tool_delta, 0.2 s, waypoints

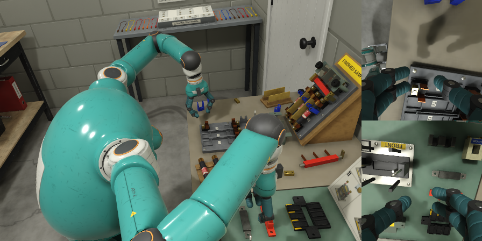R 119 600 441, -1 100 0, -17 0 98, 28, tips 0 -23 145, 12 22 147, -12 22 147. L 12 694 1003, 11 99 2, 98 -11 17, 32, tips 0 25 146, 12 -24 146, -12 -23 146. Base. Camera 772, -6 59 81, 99 11 0

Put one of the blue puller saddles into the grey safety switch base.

R500500500t500500500i500500500m500500500 L554510499506502473501t500501500i500499500m500498500
